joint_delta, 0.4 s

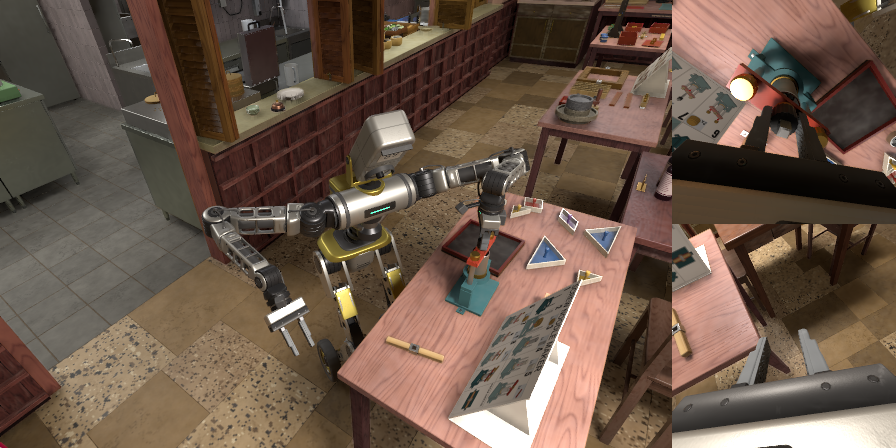R joints 71 113 -77 131 -101 32 17, 393 -403 114, 76 13 -64, 17 -99 0, 38. L joints 121 50 -93 109 -64 104 -65, 376 204 223, -1 1 -100, -81 59 1, 31. Torso joints 300. Base. Camera 1043 -550 1009, -74 31 -60, 42 90 -6

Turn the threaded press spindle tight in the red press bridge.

R501502501502499501501500 L463510546510479514008470 B500500500
